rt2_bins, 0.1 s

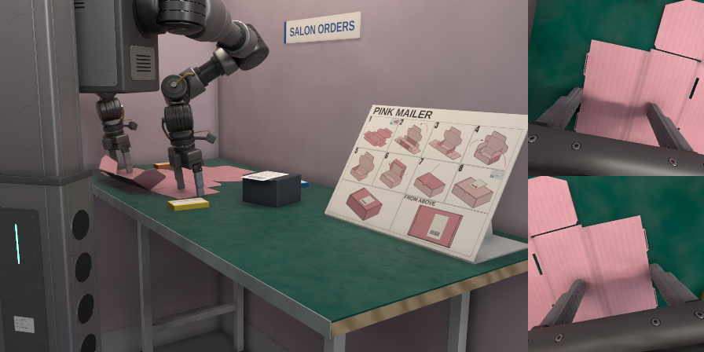R 371 -152 16, 17 -7 -98, -59 -80 -4, 93. L 632 201 16, 11 -14 -98, -59 -80 5, 92. Base. Camera -1062 -716 338, 96 23 -18, 24 -97 0

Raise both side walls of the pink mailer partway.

0 128 129 131 127 129 128 42 128 127 131 130 127 128 42 128 128 128
